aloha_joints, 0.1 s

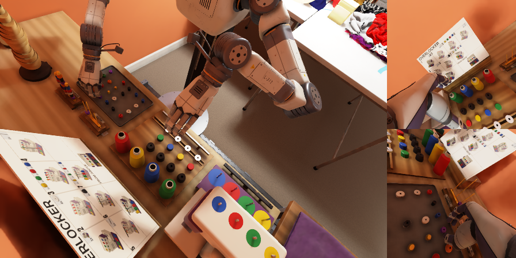R joints 37 40 -59 98 45 -51 11, 536 -127 811, 0 0 -100, 77 64 0, 25, tips 15 27 125, 24 67 125, 6 67 126, -10 40 66, -22 39 60. L joints 43 62 -30 126 55 -90 45, 500 290 1074, 0 0 -100, -100 0 0, 96, tips 15 12 123, 21 -106 124, 4 -106 125, -13 -107 122, -28 -104 102. Torso joints 745. Base. Camera 790 448 1550, -50 -19 -85, -65 73 22
[0.757, 1.075, -0.516, 2.196, 0.953, -1.577, 0.783, 1.00, 0.015, 0.012, 0.123, 0.021, -0.106, 0.124, 0.004, -0.106, 0.125, -0.013, -0.107, 0.122, -0.028, -0.104, 0.102, 0.646, 0.702, -1.038, 1.715, 0.781, -0.889, 0.193, 0.26, 0.015, 0.027, 0.125, 0.024, 0.067, 0.125, 0.006, 0.067, 0.126, -0.010, 0.040, 0.066, -0.022, 0.039, 0.060, 0.745, 0.000, 0.000, 0.000]

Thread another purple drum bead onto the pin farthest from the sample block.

[0.757, 1.075, -0.516, 2.196, 0.953, -1.577, 0.783, 1.00, 0.015, 0.012, 0.123, 0.021, -0.106, 0.124, 0.004, -0.106, 0.125, -0.013, -0.107, 0.122, -0.028, -0.104, 0.102, 0.643, 0.700, -1.040, 1.708, 0.778, -0.882, 0.191, 0.26, 0.015, 0.027, 0.124, 0.024, 0.067, 0.126, 0.006, 0.068, 0.126, -0.010, 0.041, 0.065, -0.021, 0.039, 0.060, 0.745, 0.000, 0.000, 0.000]
